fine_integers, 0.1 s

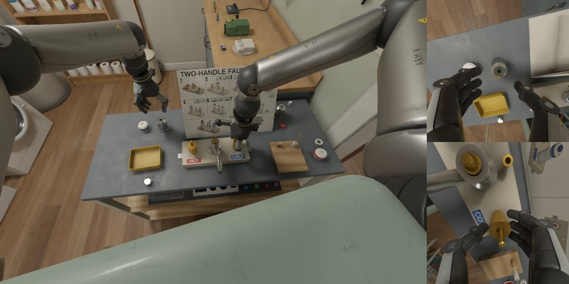R 445 -218 84, 5 -2 -100, 92 -40 6, 37, tips 0 -27 145, 23 25 146, 0 28 147, -23 25 146. L 672 82 142, 1 0 -100, -44 -90 0, 58, tips 0 39 145, 23 -37 146, 0 -37 147, -23 -37 146. Base. Head -16 58. Camera 123 -20 672, 51 -14 -85, -27 -96 0
44510,-21783,8397,25855,16978,447,3731,0,-2678,14487,2303,2469,14646,0,2823,14701,-2303,2542,14634,67209,8166,14180,30595,-7100,176,5823,0,3890,14519,2303,-3716,14648,0,-3703,14657,-2303,-3716,14648,0,0,0,-2784,10124

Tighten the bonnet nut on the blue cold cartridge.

44448,-21722,8399,25793,17100,446,3325,0,-2178,14487,2303,2092,14648,0,2933,14588,-2303,2142,14634,67200,8164,14186,30596,-7101,178,5818,0,3930,14521,2303,-3741,14619,0,-3655,14675,-2303,-3741,14619,1,5,2,-2763,10115
